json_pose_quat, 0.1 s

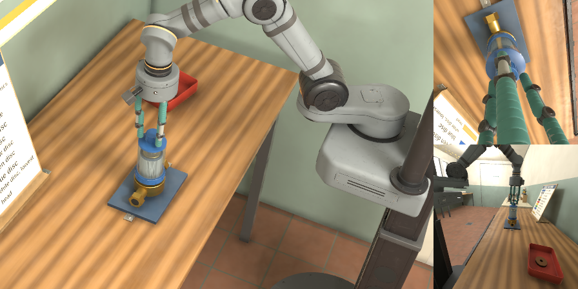R 553 242 205, 0 -1 -100, -92 -38 0, 46. Camera 17 1475 1394, 21 -71 -67, -92 -38 12
{"arm": {"position": [0.553, 0.242, 0.205], "rotation": [0.003, 0.831, -0.557, 0.001], "gripper": 0.046}}

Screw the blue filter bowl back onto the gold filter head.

{"arm": {"position": [0.553, 0.241, 0.205], "rotation": [-0.001, 0.945, -0.327, -0.003]}}
